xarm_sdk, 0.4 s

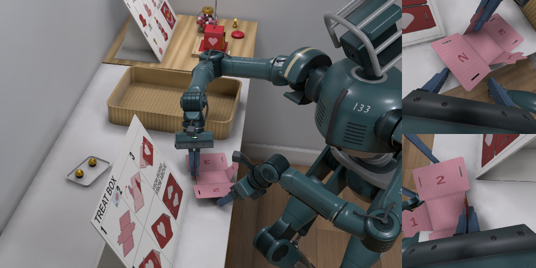R 468 -228 26, 24 40 -89, 87 -49 1, 1. L 437 -88 20, 11 -60 -79, -98 -18 0, 90. Base. Camera 1348 852 1134, -52 -63 -57, -79 62 4
right.set_servo_cartesian([467.7, -228.3, 25.9, 179.1, -27.7, 61.1])
right.set_gripper_position(9)
left.set_servo_cartesian([437.2, -87.8, 20.4, -179.7, -37.6, -79.9])
left.set_gripper_position(693)
base.move(0.0, 0.0, 0.0)

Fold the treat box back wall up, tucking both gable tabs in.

right.set_servo_cartesian([468.9, -227.0, 22.8, 179.3, -22.6, 60.9])
right.set_gripper_position(0)
left.set_servo_cartesian([433.6, -95.3, 26.3, -179.7, -37.6, -79.9])
base.move(0.0, 0.1, 0.0)
